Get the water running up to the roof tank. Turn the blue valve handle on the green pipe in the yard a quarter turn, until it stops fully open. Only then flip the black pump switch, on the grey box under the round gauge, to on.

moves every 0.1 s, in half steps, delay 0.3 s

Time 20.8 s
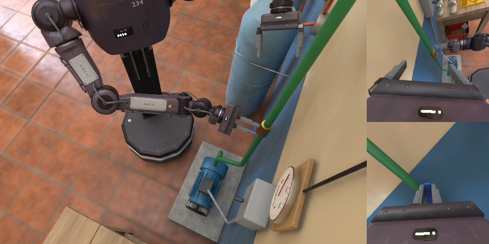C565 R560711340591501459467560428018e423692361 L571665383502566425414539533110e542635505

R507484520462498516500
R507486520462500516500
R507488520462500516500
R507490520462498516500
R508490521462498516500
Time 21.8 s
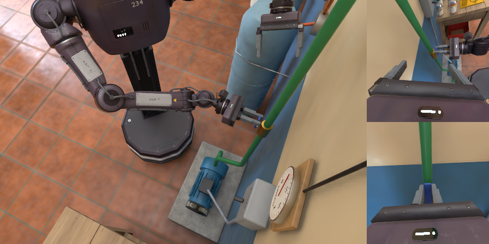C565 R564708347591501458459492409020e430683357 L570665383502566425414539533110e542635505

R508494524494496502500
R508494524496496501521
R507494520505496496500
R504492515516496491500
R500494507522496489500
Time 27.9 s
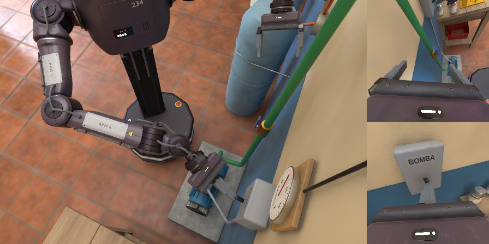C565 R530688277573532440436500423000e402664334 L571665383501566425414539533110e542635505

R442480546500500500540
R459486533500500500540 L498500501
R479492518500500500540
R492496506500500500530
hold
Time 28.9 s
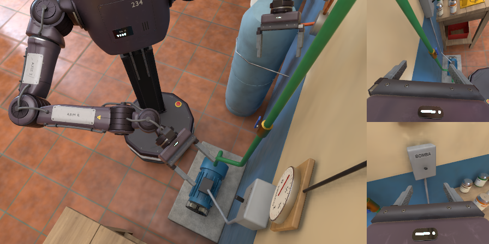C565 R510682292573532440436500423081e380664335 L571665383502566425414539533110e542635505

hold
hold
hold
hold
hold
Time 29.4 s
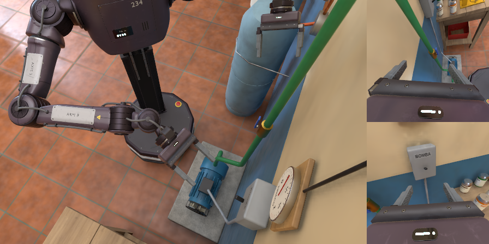C565 R510682292573532440436500423081e380664335 L571665383502566425414539533110e542635505

hold
hold
hold
hold
hold
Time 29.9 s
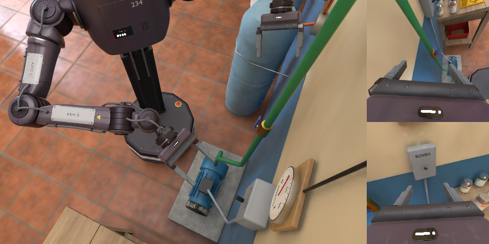C565 R510682293573532440436500423081e380664335 L571665383502566425414539533110e542635505

hold
hold
hold
hold
hold
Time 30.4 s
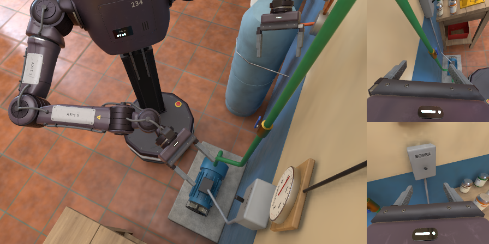C565 R510682292573532440436500423081e380664335 L571665383502566425414539533110e542635505

done
